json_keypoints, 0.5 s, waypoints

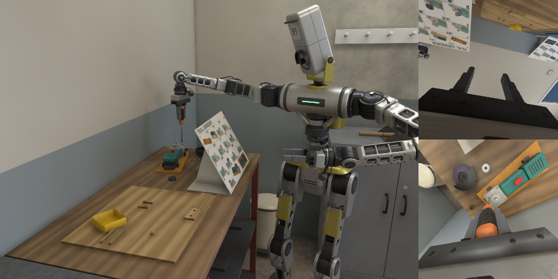R 185 -677 225, 0 0 -100, 99 12 0, 29. L 409 46 215, 50 -87 0, 87 50 -1, 60. Base. Camera 1433 539 584, -74 -61 -27, -63 77 -1
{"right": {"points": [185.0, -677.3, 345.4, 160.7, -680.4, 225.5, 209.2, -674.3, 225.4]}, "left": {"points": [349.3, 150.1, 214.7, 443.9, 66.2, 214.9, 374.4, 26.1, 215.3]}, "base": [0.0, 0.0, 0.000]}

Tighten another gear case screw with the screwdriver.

{"right": {"points": [175.3, -682.2, 345.2, 159.4, -693.9, 225.3, 191.4, -671.8, 225.1]}, "left": {"points": [349.3, 150.3, 214.8, 443.8, 66.2, 215.1, 374.2, 26.3, 215.5]}}
